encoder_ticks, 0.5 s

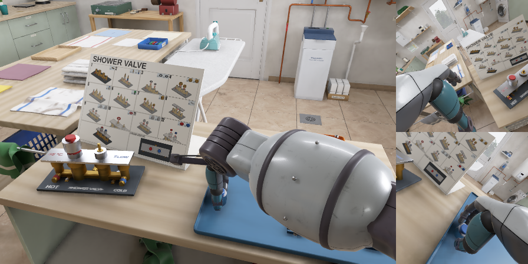R joints 142 66 -107 121 63 -62 59, 721 -265 30, 0 0 -100, 100 8 0, 43, tips 21 27 154, 34 90 155, 9 90 154. L joints 132 67 -57 113 80 -98 42, 673 348 315, 0 0 -100, -100 0 0, 119, tips 21 14 152, 30 -130 154, 6 -130 154. Torso joints 273. Camera 165 -341 547, 84 19 -51, 22 -98 -1
3668,2795,829,3429,2765,1339,2720,43,21,27,154,34,90,155,9,90,154,3549,2805,1404,3336,2963,929,2530,119,21,14,152,30,-130,154,6,-130,154,273

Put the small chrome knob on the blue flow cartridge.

3664,2795,829,3429,2761,1340,2722,34,21,32,154,34,85,155,9,85,154,3549,2805,1404,3336,2963,929,2530,119,21,14,152,30,-130,154,6,-130,154,273
